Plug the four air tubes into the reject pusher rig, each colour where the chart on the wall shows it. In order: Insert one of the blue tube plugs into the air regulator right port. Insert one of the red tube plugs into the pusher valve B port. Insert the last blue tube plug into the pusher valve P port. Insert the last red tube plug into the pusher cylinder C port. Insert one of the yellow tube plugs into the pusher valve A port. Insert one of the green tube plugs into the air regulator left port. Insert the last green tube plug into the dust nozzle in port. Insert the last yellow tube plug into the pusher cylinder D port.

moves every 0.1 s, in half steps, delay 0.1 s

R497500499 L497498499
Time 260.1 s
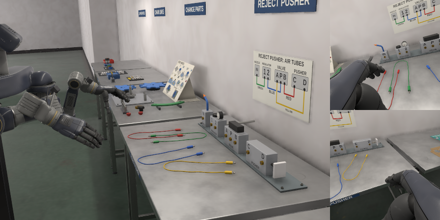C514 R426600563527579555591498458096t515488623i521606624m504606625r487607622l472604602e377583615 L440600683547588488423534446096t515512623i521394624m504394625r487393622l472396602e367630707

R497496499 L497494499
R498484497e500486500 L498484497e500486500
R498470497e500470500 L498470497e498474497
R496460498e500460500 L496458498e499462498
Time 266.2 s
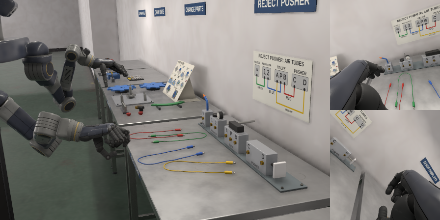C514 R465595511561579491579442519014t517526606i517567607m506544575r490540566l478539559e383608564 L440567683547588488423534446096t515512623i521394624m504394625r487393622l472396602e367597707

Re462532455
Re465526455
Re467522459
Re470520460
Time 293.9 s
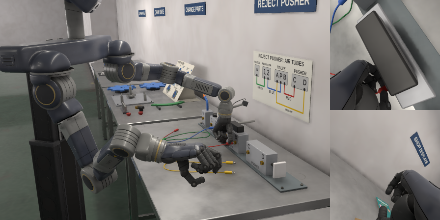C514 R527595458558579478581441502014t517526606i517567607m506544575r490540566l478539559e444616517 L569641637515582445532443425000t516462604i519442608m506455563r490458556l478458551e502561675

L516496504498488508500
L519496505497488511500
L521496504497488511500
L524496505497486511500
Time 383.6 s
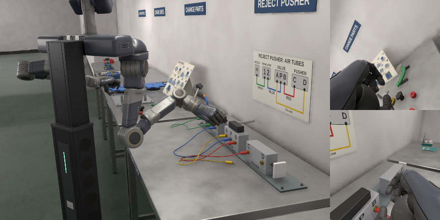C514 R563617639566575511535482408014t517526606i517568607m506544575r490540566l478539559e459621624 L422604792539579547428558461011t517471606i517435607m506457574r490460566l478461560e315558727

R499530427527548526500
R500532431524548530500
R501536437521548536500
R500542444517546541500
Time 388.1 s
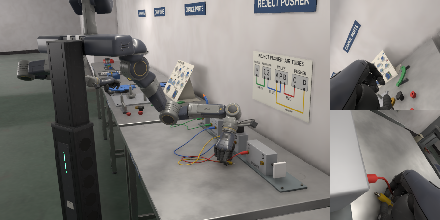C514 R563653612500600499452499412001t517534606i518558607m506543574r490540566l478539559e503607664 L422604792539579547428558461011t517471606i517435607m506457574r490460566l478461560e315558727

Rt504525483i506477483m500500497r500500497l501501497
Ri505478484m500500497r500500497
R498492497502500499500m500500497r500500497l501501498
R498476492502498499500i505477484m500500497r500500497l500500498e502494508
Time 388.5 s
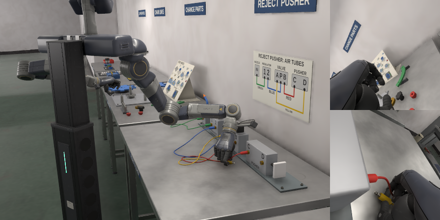C514 R563653612500600500452499412000t518537605i519557607m506543570r490540562l479540556e503607664 L422604792539579547428558461011t517471606i517435607m506457574r490460566l478461560e315558727

R499462478505490497500m500500497r500500497l500500498
R497454463510480494500
R494454441513472490500t504524484m500500497r500501497l500501498
R492458426516466488500
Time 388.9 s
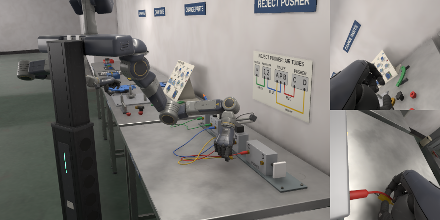C514 R563645607503600505462506408000t518537605i519557607m506543566r490540559l479540554e503607664 L422604792539579547428558461011t517471606i517435607m506457574r490460566l478461560e315558727

R493464416519460485500i506476482m500500497l500501498
R495474411520458482500
R499484410519458480500t504524483m500501498r500501499l500501499
R503492413517458477500
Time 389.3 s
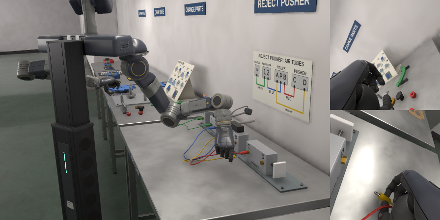C514 R562637587512596524497525403000t518537605i518557607m506544563r490541557l478541551e508607655 L422604792539579547428558461011t517471606i517435607m506457574r490460566l478461560e315558727

R507502424514460476500
R511512438512466477500m500501500r499502499
R513516458511474480500
R514518476507482484500
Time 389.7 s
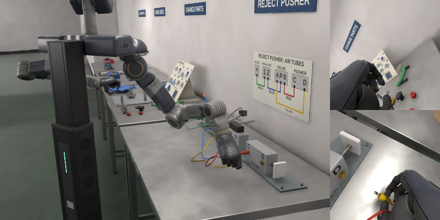C514 R565639575518592536524531408000t518537605i519557607m506545562r490543556l478542551e512606647 L422604792539579547428558461011t517471606i517435607m506457574r490460566l478461560e315558727

R509514488504490491500
hold
R497502495
hold
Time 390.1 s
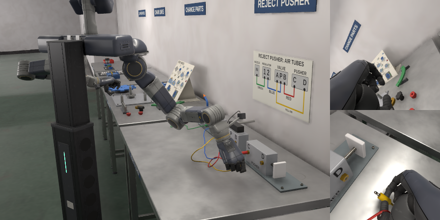C514 R567641574521590539532531411000t518537605i519557607m506545563r490543556l478542551e513606643 L422604792539579547428558461011t517471606i517435607m506457574r490460566l478461560e315558727

R497500495503500501500
R503500498502500503500
R513500502501498509500
R525500507498498517500
R531500510497498523500
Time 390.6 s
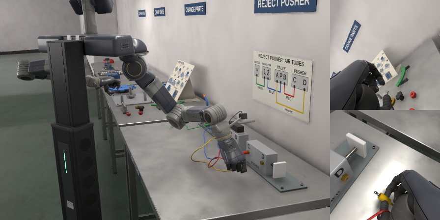C514 R568641574518590539532532411000t518537605i519557607m506545563r490543556l478542551e514606643 L422604792539579547428558461011t517471606i517435607m506457574r490460566l478461560e315558727

R533502513498496524500
R533500513497496523500
R531498510496496521500
R527498507497498518500
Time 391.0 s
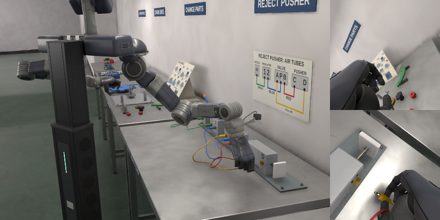C514 R576641576499593536528535410000t518537605i519557607m506545563r490543556l478542551e521599640 L422604792539579547428558461011t517471606i517435607m506457574r490460566l478461560e315558727

R524498505497498511500
R521498504
R516500504
R514500504
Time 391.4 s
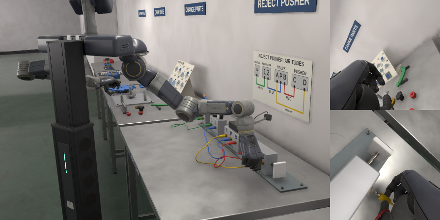C514 R580641577492594534526535410000t518537605i519557607m506545563r490543556l478542551e524596639 L422604792539579547428558461011t517471606i517435607m506457574r490460566l478461560e315558727

R508500502500500500500
R502500499
R501502497
R502504499
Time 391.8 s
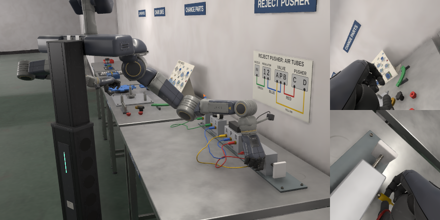C514 R583642578492594534526535410000t517537605i519557607m506545563r490543556l478542551e524596639 L422604792539579547428558461011t517471606i517435607m506457574r490460566l478461560e315558727

R503502501500502500500
R505498501
R508496502499504503500
R508498502500506504500
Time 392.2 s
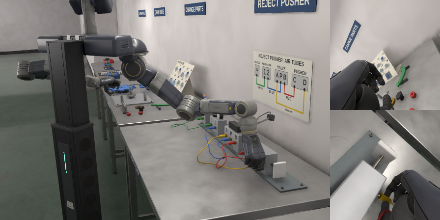C514 R583642578492594534525535410000t516537605i518557607m506545563r490543556l478542551e525595638 L422604792539579547428558461011t517471606i517435607m506457574r490460566l478461560e315558727

R508498502499506503500
hold
hold
R497498499501494497500
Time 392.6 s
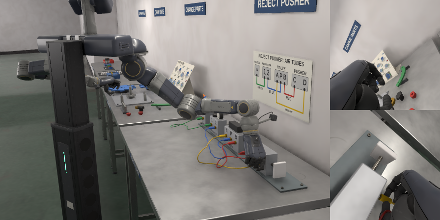C514 R584642578492594534521535409000t515537605i518557607m506545563r490543556l478542551e525594638 L422604792539579547428558461011t517471606i517435607m506457574r490460566l478461560e315558727

R487500498502490496500
R479500496
R473500493501498497500
R462500490504500486500
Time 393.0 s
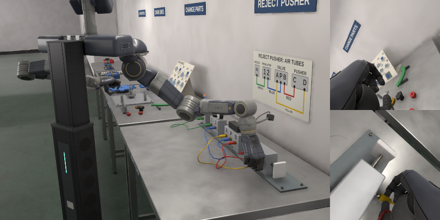C514 R582642578492594534525535410000t516537605i518557607m506545563r490543556l478542551e524596639 L422604792538579547428558461011t517471606i517435607m506457574r490460566l478461560e315558727

R454498487508502474500
R455498486510502469500e472528519
R461500488508502470500
R468500488506502478500
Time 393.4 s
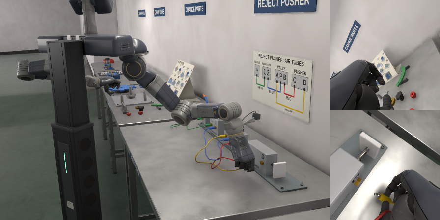C514 R573642576508592539531535411000t516537605i518557607m506545563r490543556l478542551e518602642 L422604792538579547428558461011t517471606i517435607m506457574r490460566l478461560e315558727

R477500492504502486500
R487500494
hold
hold
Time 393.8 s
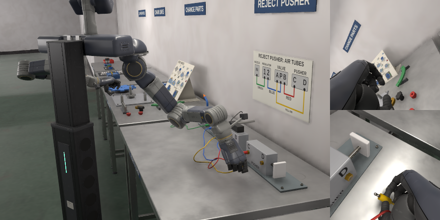C514 R569642575519589541534533412000t516537605i518557607m506545563r490543556l478542551e514605644 L422604792538579547428558461011t517471606i517435607m506457574r490460566l478461560e315558727

hold
R507498500501502506500
R518496503499504514500
R524494505498504520500
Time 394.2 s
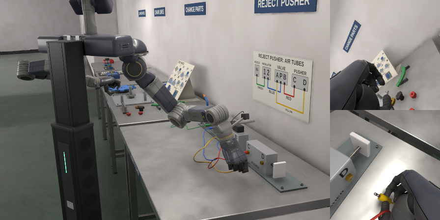C514 R570642575517590541532534412000t516537605i518557607m506545563r490543556l478542551e515605643 L422604792539579547428558461011t517471606i517435607m506457574r490460566l478461560e315558727

R527496507495504524500
R529496506493506525500
R527496507493506525500
R525498507495506519500
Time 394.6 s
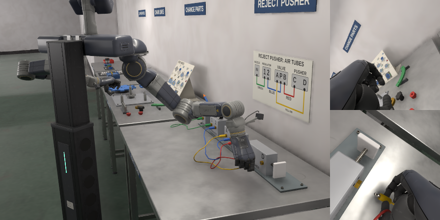C514 R576641577502593537522535409000t516537605i518557607m506545563r490543556l478542551e520600642 L422604792539579547428558461011t517471606i517435607m506457574r490460566l478461560e315558727

R524498505495504515500
R521498504496502509500
R518498503
R514498504
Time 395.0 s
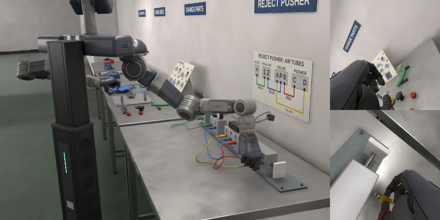C514 R581641578494594534516534407000t516537605i518557607m506545563r490543556l478542551e524596640 L422604792539579547428558461011t517471606i517435607m506457574r490460566l478461560e315558727

R510498501
R506502499
R503506498
R501506497
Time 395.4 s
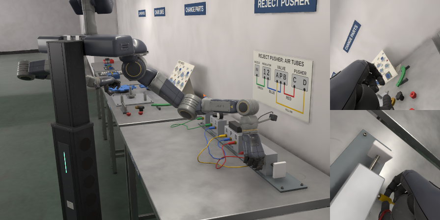C514 R583641578494594534516534407000t516537605i518557607m506545563r490543556l478542551e526594639 L422604792539579547428558461011t517471606i517435607m506457574r490460566l478461560e315558727

R501506497
R503500501501502502500
R506494503
R508494502499504503500
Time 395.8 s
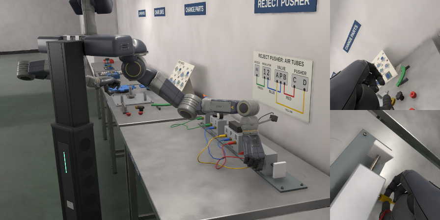C514 R583642578494594534515534407000t515537605i518557607m506545563r490543556l478542551e526594639 L422604792539579547428558461011t517471606i517435607m506457574r490460566l478461560e315558727

R509496504499508503500
hold
hold
R499498498501494497500
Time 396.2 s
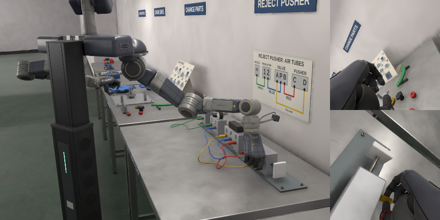C514 R584641579494594534511534407000t514537605i518557607m506545563r490543556l478542551e526593639 L422604792539579547428558461011t517471606i517435607m506457574r490460566l478461560e315558727

R489498497502490496500
R479500496
R473500493501498497500
R463498487504496484500
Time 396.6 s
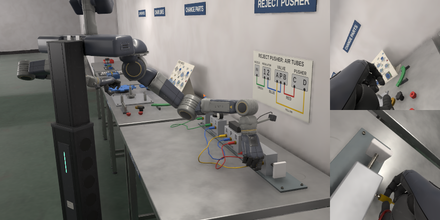C514 R580641578494594534516534407000t515537605i518557607m506545563r490543556l478542551e524596640 L422604792538579547428558461011t517471606i517435607m506457574r490460566l478461560e315558727

R454500487509492472500
R454500487507492468500
R461500488507492468500
R469500490505494476500
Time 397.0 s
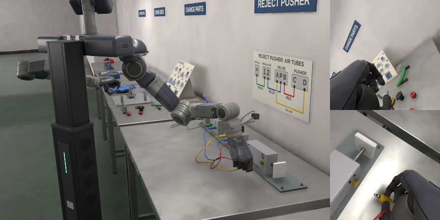C514 R573641576511592539527534410000t516537605i518557607m506545563r490543556l478542551e518602643 L422604792539579547428558461011t517471606i517435607m506457574r490460566l478461560e315558727

R476500491503496485500e487510505
R486500492502498492500
hold
hold
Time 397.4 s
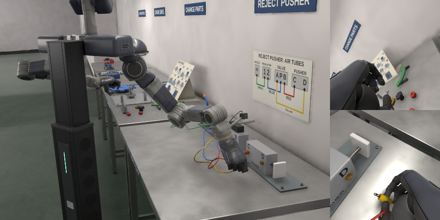C514 R569641575520589541534533412000t516537605i518557607m506545563r490543556l478542551e515605644 L422604792538579547428558461011t517471606i517435607m506457574r490460566l478461560e315558727

R506500499500502507500
R517500502499504514500
R525500504498506520500
R526500506495508524500
